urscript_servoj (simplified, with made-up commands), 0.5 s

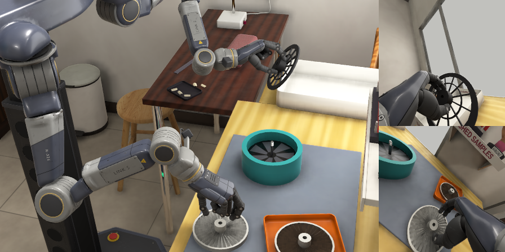R joints 46 26 -59 103 18 -78 9, 509 -170 77, 1 0 -100, 98 20 0, 50, tips 15 14 124, 24 79 126, 6 79 125, -10 40 66, -21 39 59. L joints 69 85 -133 112 -25 -87 150, 516 394 196, 78 24 -58, -34 -61 -72, 32, tips 14 -22 124, 24 -68 125, 6 -69 125, -10 -43 56, -22 -42 51. Torso joints 617. Base. Camera 818 -1032 972, -33 75 -57, 93 36 -6
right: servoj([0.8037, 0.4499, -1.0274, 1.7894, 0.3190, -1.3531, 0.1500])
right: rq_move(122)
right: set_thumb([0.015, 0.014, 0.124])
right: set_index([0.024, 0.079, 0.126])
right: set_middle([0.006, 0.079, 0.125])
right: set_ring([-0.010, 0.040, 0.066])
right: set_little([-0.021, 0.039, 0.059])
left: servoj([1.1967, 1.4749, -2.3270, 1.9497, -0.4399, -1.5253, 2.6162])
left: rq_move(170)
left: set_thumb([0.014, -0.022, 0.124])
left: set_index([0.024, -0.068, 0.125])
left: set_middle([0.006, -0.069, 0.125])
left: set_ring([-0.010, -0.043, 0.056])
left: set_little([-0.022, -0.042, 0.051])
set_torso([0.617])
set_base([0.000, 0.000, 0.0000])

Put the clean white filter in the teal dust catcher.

right: servoj([0.8321, 0.3758, -1.0482, 1.7272, 0.2764, -1.2540, 0.1012])
right: rq_move(172)
right: set_thumb([0.015, 0.023, 0.124])
right: set_index([0.024, 0.068, 0.126])
right: set_middle([0.006, 0.068, 0.125])
right: set_little([-0.022, 0.039, 0.060])
left: rq_move(209)
left: set_thumb([0.016, -0.039, 0.121])
left: set_index([0.022, -0.059, 0.123])
left: set_middle([0.006, -0.062, 0.123])
left: set_ring([-0.010, -0.042, 0.056])
left: set_little([-0.022, -0.042, 0.050])
set_base([0.000, 0.000, 0.0001])
